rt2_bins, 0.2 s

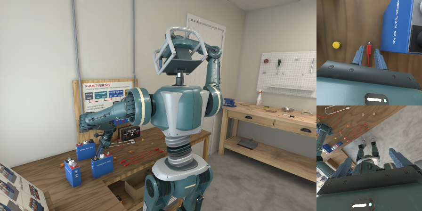R 337 -103 638, 0 0 -100, 0 -100 0, 110. L 467 368 33, -5 47 -88, 100 10 0, 31. Base. Camera -692 454 654, 88 -42 -22, -42 -91 3

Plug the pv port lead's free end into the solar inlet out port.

0 128 128 128 128 128 128 0 127 129 120 128 128 136 183 128 128 128
